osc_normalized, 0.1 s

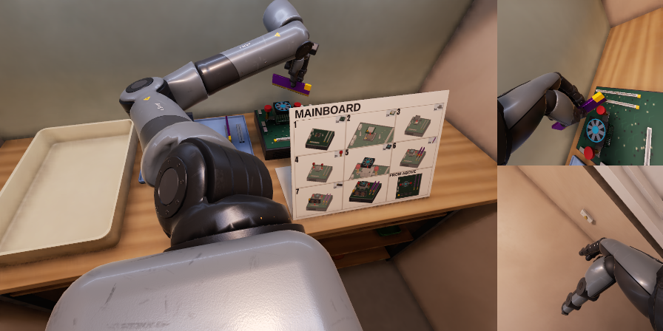R 513 -296 405, 79 61 -4, 61 -79 8, 96, tips 17 -13 122, 29 106 123, 6 107 125, -18 107 121. L 340 714 201, -1 0 -100, -71 -71 0, 0, tips 16 -39 123, 24 -56 125, 6 -56 124, -13 -42 57. Head 79 49. Camera 65 77 579, 13 64 -75, 98 -19 0

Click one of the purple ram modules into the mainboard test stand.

[0.000, 0.000, 0.000, 0.000, 0.000, 0.000, -1.00, 0.000, 0.000, 0.000, 0.000, 0.000, 0.000, 0.000, 0.000, 0.000, 0.000, 0.000, 0.000, 0.054, -0.014, -0.031, -0.013, -0.004, -0.190, 1.00, 0.000, 0.000, 0.000, 0.000, 0.000, 0.000, 0.000, 0.000, 0.000, 0.000, 0.000, 0.000, 0.000, 0.000]
